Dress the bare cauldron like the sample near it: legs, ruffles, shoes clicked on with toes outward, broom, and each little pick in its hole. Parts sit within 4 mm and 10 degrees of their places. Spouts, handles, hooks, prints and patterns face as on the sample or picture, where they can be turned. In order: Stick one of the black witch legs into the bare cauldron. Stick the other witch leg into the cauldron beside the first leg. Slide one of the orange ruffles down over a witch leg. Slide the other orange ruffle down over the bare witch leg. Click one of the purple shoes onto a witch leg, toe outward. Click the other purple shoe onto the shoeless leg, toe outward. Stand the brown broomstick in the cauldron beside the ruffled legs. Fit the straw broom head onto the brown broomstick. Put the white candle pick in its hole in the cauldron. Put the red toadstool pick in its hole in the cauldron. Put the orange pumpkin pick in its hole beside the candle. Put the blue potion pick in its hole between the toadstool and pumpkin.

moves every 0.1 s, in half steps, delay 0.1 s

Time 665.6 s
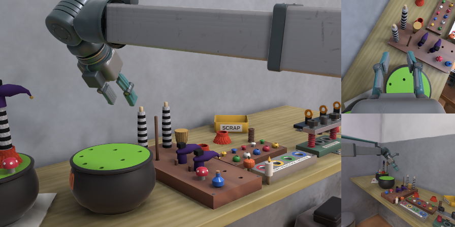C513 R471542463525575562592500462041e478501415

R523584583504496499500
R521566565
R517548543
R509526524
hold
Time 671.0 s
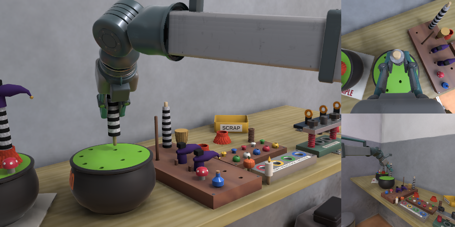C513 R468542443479573565595500531023e502502393

R499524498
R500528500
R500530500
R501530502500498500500
R500526500
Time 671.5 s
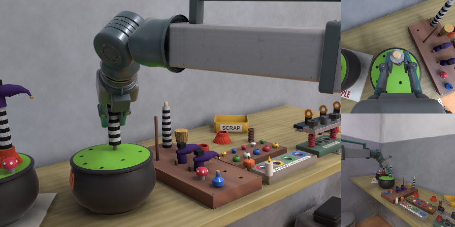C513 R468547443479573565595500531023e502507393

R500518500
R500512500
hold
hold
R500502500500500500518
hold
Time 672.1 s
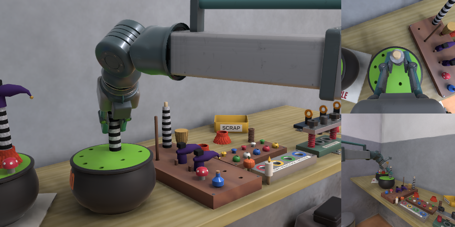C513 R468549443478573565595500532023e502509393

hold
hold
hold
hold
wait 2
R499488504
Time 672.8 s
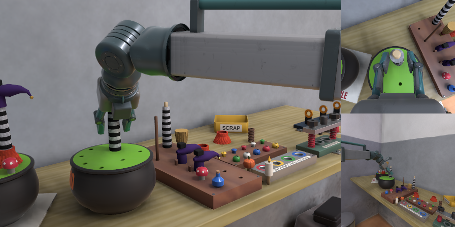C513 R468550443478573565595500532041e502509393

R497472511
R495444525500496500500
R495418539500494500500
R504402562500492500500
R516402583500490500500
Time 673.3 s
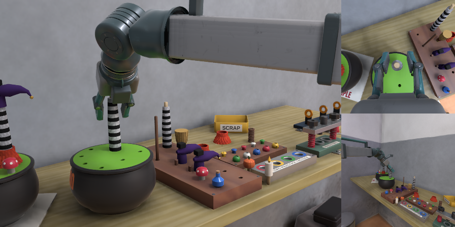C513 R468541447477573564594500533041e502503396

R533428603500488500500
R549458617500488500500
R561494622500488500500
R569522621500490500503
R575542620500492500500
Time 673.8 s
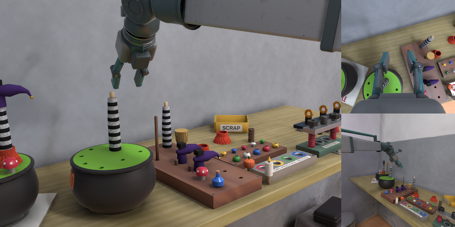C513 R476531470472573562591500541042e512492419

R580554614500492500500
R581566603500492500500
R582578588500492500500
R578590558500492500500
R571594527
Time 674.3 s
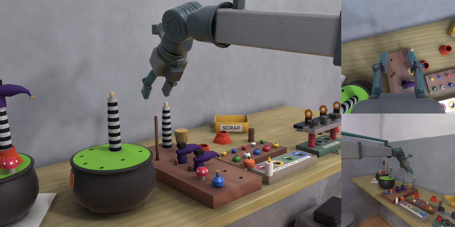C513 R492544490469573560589500546044e527504438

R552580501
R534560488
R517534489
hold
R503506497
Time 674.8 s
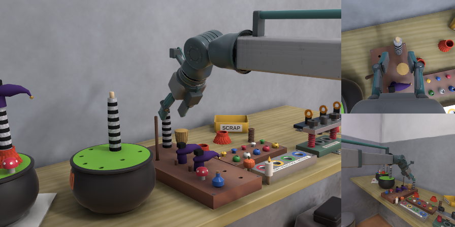C513 R499555489468573560588500547044e534514437

hold
hold
hold
R497508505
R493516512
R487532527
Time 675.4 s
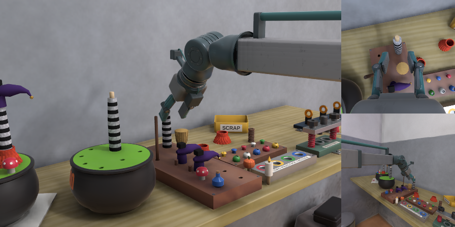C513 R499556489468573560588500547044e534514437

R482544537
R478550540
R478548538
R482538532
R488530524
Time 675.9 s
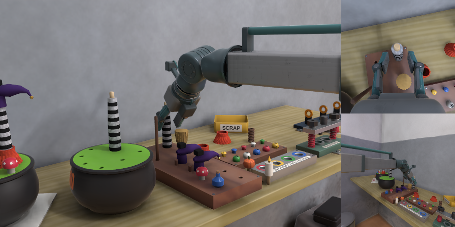C513 R495565497468573560588500547044e530522444

R494518514
hold
hold
R500500500500500500460
R500500500500500500460
R500500500500500500460
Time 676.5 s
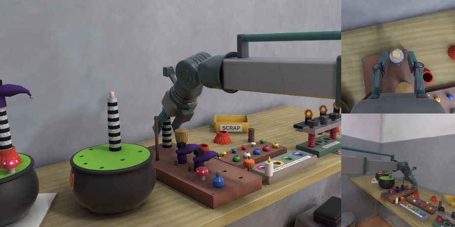C513 R494567498468573560588500547044e529524446

R500500500500500500460
R500500500500500500468
hold
hold
hold
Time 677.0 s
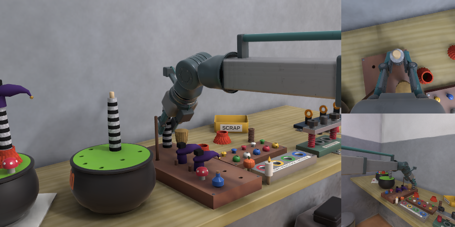C513 R494567498468573560588500547023e529524446

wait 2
R500488500
R500474500
R499454498
R501438496
R507418488
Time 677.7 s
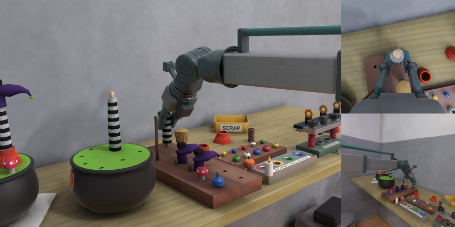C513 R494562498468573560588500547023e529519446

R512400478
R514382464
R513376452
R507380438
R498390421
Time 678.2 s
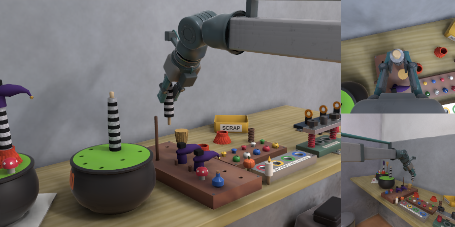C513 R496540491468573560588500547023e532500439

R484408405
R471428390
R462454380
R454476374
R449494371
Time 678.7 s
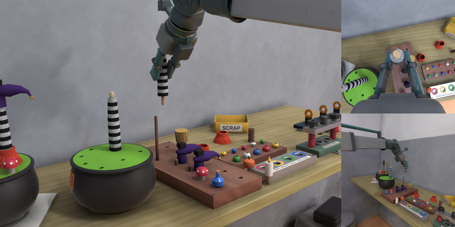C513 R492527473468573560588500547023e529489424

R445502370
R445508370
R445512370
R445522372
R447534378
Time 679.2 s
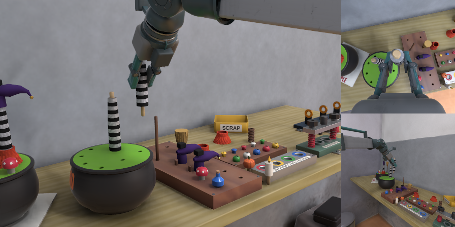C513 R482528447468573560588500547023e521489401

R454552395500498500500
R464566415
R477566444
R487552469
R494532485
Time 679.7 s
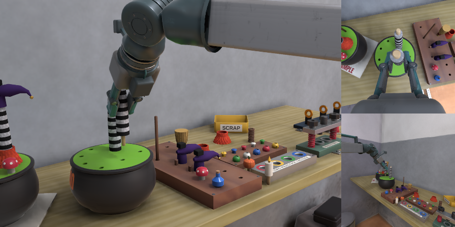C513 R474539429467573560588500548023e514499382

hold
R499506498
hold
hold
R500508500
R500514500
